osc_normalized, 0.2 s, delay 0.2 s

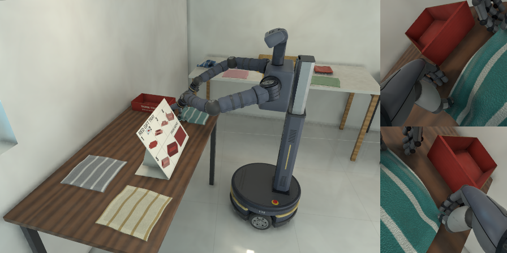R 685 -91 796, -3 -1 -100, 92 38 -3, 0, tips 16 44 121, 20 59 126, 4 55 124, -12 51 122, -27 53 109. L 695 98 798, 6 -3 -100, -93 36 -7, 35, tips 15 -20 124, 21 -69 126, 4 -70 125, -13 -70 122, -27 -72 109. Base. Camera 59 1694 1703, 27 -82 -50, -95 -31 -1

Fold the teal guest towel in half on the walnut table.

[0.000, 0.000, 0.000, 0.000, 0.000, 0.000, 1.00, 0.000, 0.000, 0.000, 0.000, 0.000, 0.000, 0.000, 0.000, 0.000, 0.000, 0.000, 0.000, 0.000, 0.000, 0.000, 0.042, 0.006, 0.000, 0.000, 0.000, 0.000, 0.37, 0.000, -0.014, 0.000, 0.000, 0.000, 0.000, 0.000, 0.000, 0.000, 0.000, 0.000, 0.000, 0.000, 0.000, 0.000, 0.000, 0.000, 0.000]
